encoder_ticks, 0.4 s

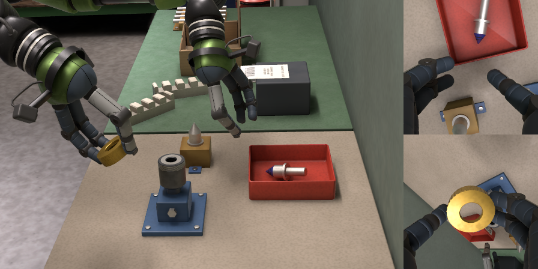R joints -29 -7 108 -39 -47 -120, 533 -32 180, 42 18 -89, -89 25 -38, 42, tips 0 -31 145, 12 28 146, -12 28 146. L joints 11 10 82 41 -81 70, 600 253 99, 36 6 -93, 4 -100 -5, 37, tips 0 28 145, 12 -27 147, -12 -27 147. Torso joints 810. Camera 998 -705 598, -39 80 -45, 91 42 -5
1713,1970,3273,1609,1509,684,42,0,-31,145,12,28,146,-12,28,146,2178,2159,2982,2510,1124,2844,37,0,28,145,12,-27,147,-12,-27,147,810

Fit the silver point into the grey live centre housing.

1713,1971,3274,1609,1509,684,27,0,-1,135,12,6,139,-12,6,139,2204,2136,3036,2501,976,3042,37,0,28,146,12,-27,147,-12,-27,147,810
